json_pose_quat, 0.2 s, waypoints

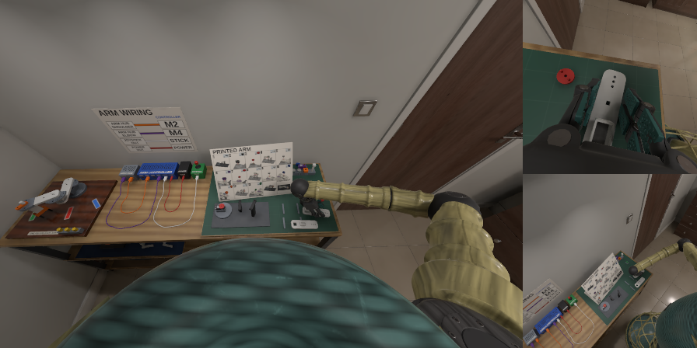R 552 -270 38, -3 -57 -82, -100 6 0, 43. Head 4 52. Camera 125 4 883, 61 4 -79, 7 -100 0
{"arm": {"position": [0.552, -0.270, 0.038], "rotation": [0.215, 0.653, -0.696, 0.205], "gripper": 0.043}, "head": [0.067, 0.916]}

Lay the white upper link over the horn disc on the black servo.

{"arm": {"position": [0.552, -0.262, 0.060], "rotation": [0.208, 0.677, -0.673, 0.212], "gripper": 0.033}, "head": [0.069, 0.915]}
